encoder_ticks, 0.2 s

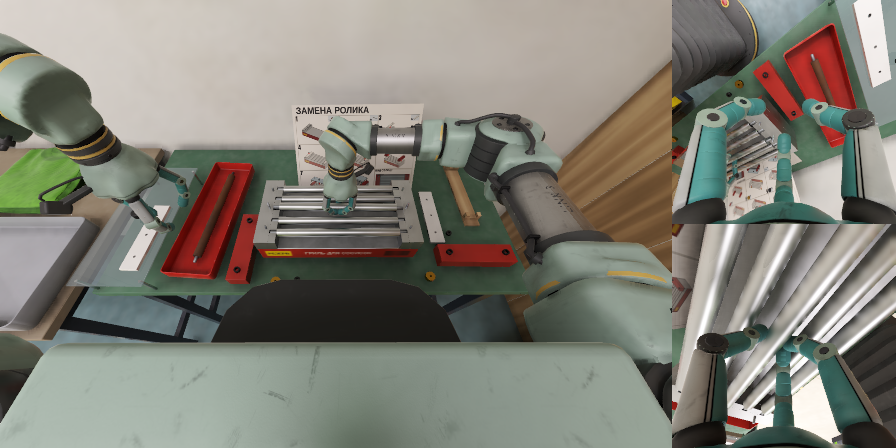R joints 82 14 -97 92 -128 97 46, 485 -9 127, 0 1 -100, -100 -5 0, 14, tips 0 -29 146, 2 5 145, -9 4 144. L joints 94 72 -79 130 -124 125 101, 355 339 295, 0 0 -100, 7 100 0, 49, tips 0 32 147, 28 -16 146, -28 -16 146. Torso joints 438. Base. Head 0 57. Camera 96 2 659, 54 0 -84, 0 -100 0
2983,2206,948,3090,596,3157,2573,14,0,-29,146,2,5,145,-9,4,144,3119,2863,1145,3522,637,3470,3196,49,0,32,147,28,-16,146,-28,-16,146,438,0,0,2048,2048,2700

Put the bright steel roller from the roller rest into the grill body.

2983,2204,947,3082,598,3156,2567,0,0,2,130,-10,-18,130,1,-13,134,3119,2863,1146,3523,637,3470,3197,49,0,32,147,28,-16,146,-28,-16,146,438,0,0,2048,2047,2699
